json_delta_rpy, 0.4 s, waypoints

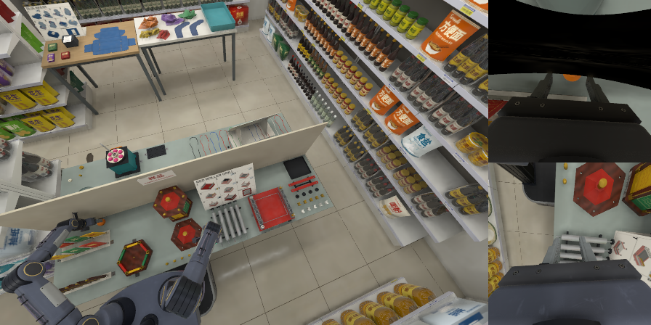R 260 -399 254, -3 20 -98, 99 17 0, 37. L 636 335 67, 21 0 -98, -1 -100 -1, 66. Base. Camera 151 -520 1399, 39 -19 -90, -34 -94 5

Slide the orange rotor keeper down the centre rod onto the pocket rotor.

{"right": {"position": {"x": 0.1, "y": 0.1, "z": -0.4}}, "left": {"position": {"x": 1.7, "y": -5.7, "z": 74.6}, "rotation": {"roll": -0.5, "pitch": -0.2, "yaw": 0.5}}, "base": {"forward": 0.0, "left": 0.1, "turn_left": 0.0}}
